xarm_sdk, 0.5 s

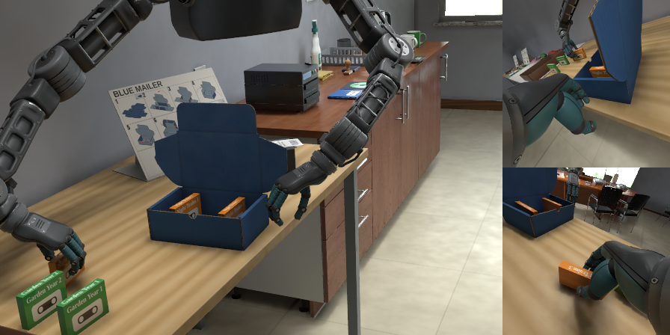R 302 -604 49, -28 22 -93, 64 77 -1, 32, tips 15 23 124, 21 71 125, 4 71 125, -13 71 122. L 394 -116 59, -19 -13 -97, 10 98 -15, 40, tips 15 -19 124, 21 -74 125, 4 -74 125, -13 -75 122. Base. Camera 1626 -815 644, -85 43 -31, 47 88 -7
right.set_servo_cartesian([302.4, -603.6, 48.8, -179.6, -20.8, 140.0])
right.set_gripper_position(287)
right.move_thumb(15.2, 23.3, 124.2)
right.move_index(21.3, 70.6, 125.1)
right.move_middle(3.9, 70.9, 125.0)
right.move_ring(-12.5, 70.7, 121.7)
left.set_servo_cartesian([393.7, -116.1, 58.7, -171.2, -9.8, 172.6])
left.set_gripper_position(357)
left.move_thumb(14.8, -18.9, 124.1)
left.move_index(21.1, -74.5, 125.0)
left.move_middle(4.4, -74.1, 124.9)
left.move_ring(-12.6, -74.8, 121.7)
base.move(0.0, 0.0, 0.0)

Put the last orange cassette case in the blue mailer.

right.set_servo_cartesian([301.7, -603.8, 48.6, -179.5, -20.8, 139.9])
right.set_gripper_position(160)
right.move_thumb(15.3, 31.1, 124.3)
right.move_index(21.3, 63.3, 125.1)
right.move_middle(3.9, 62.5, 125.1)
right.move_ring(-12.5, 61.6, 121.7)
left.set_servo_cartesian([393.2, -116.3, 58.6, -171.2, -9.8, 172.6])
left.set_gripper_position(361)
left.move_thumb(14.8, -19.3, 123.7)
left.move_index(21.4, -74.8, 124.9)
left.move_middle(4.8, -74.2, 124.9)
left.move_ring(-12.6, -75.1, 121.9)
